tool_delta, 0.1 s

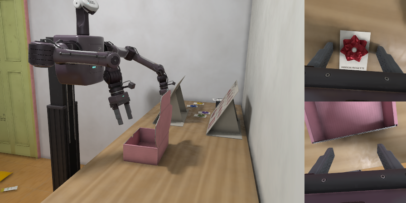R -119 351 1136, 29 95 -11, -37 0 -93, 85. L 137 488 2070, 26 96 -5, -20 0 -98, 85. Base. Camera 503, 0 23 97, 100 -2 0

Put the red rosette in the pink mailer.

R500500500 L500500501500500500470 B500500500
